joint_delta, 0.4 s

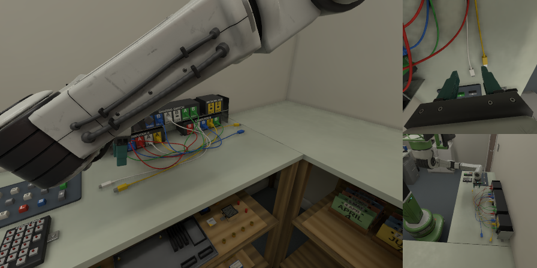R joints -78 61 89 96 -49 -97 -107, 742 228 90, -1 20 -98, -100 -2 0, 52. Torso joints 551. Base. Camera 167 245 419, 78 -44 -45, -51 -86 -3

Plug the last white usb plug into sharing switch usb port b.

R496499509468505521504500 B500500500
